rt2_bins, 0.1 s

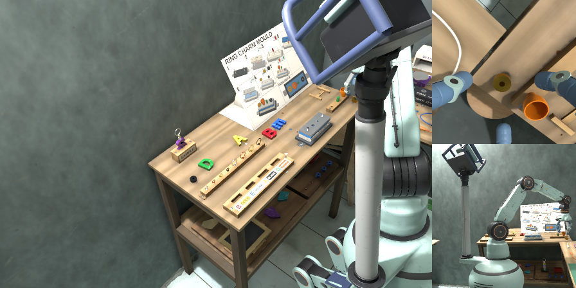R 363 -398 69, 0 1 -100, 94 35 0, 74, tips 0 -45 147, 39 22 146, -39 22 146. Base. Camera -285 719 923, 62 -40 -68, -61 -79 -9

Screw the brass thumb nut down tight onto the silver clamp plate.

0 128 128 125 128 128 128 123 128 128 128 128 128 128 128 128 128 128 128 128
